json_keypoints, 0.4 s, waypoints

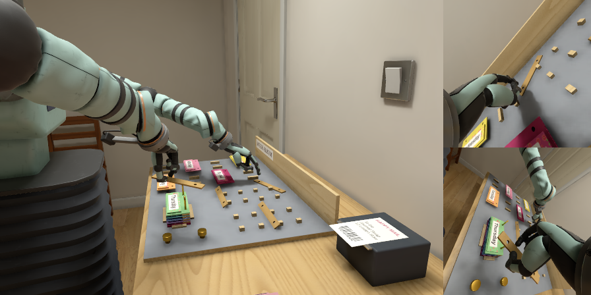R 334 -206 143, 5 0 -100, 62 78 3, 7, tips 15 25 91, 15 51 92, 5 37 53. L 596 7 45, 5 0 -100, -99 11 -5, 0, tips 28 -65 79, 24 -90 103, 4 -34 54. Base. Camera 271 -861 392, 27 92 -27, 96 -29 -4
{"right": {"points": [328.6, -206.8, 262.5, 325.7, -216.8, 142.2, 342.4, -195.9, 143.1], "thumb": [14.8, 24.7, 90.8], "index": [15.0, 50.8, 91.7], "middle": [5.3, 37.4, 52.9]}, "left": {"points": [589.9, 7.2, 164.6, 585.8, 7.8, 44.2, 605.6, 5.6, 45.2], "thumb": [27.7, -65.3, 79.1], "index": [24.4, -89.7, 102.9], "middle": [4.1, -33.7, 53.7]}, "base": [0.0, 0.0, 0.000]}

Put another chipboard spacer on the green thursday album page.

{"right": {"points": [356.9, -200.6, 277.4, 352.4, -206.4, 157.2, 369.1, -195.3, 157.7], "thumb": [15.4, 30.9, 88.4], "index": [15.6, 45.8, 89.6], "middle": [5.3, 36.9, 53.5]}, "left": {"points": [591.1, 7.4, 173.7, 586.2, 8.1, 53.4, 606.1, 5.9, 54.2], "thumb": [27.7, -65.4, 79.5], "index": [24.5, -91.3, 102.2], "middle": [4.2, -33.4, 54.1]}, "base": [0.0, 0.2, 0.000]}
